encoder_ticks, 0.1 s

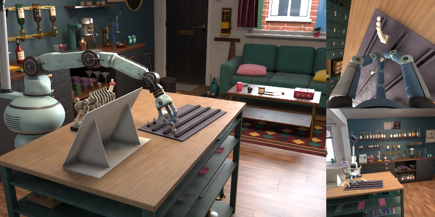R joints 81 74 36 -8 38 -157, 75 -835 57, -8 -54 -84, 11 83 -54, 12, tips 0 -10 147, 15 8 147, -14 8 147. Torso joints 307. Base. Camera -1413 -1530 683, 85 43 -32, 45 -89 0
2970,2892,2456,1961,2480,260,12,0,-10,147,15,8,147,-14,8,147,307,0,0,2048

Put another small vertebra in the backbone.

2970,2892,2456,1961,2480,260,9,0,-10,146,12,7,147,-11,7,147,307,0,0,2048
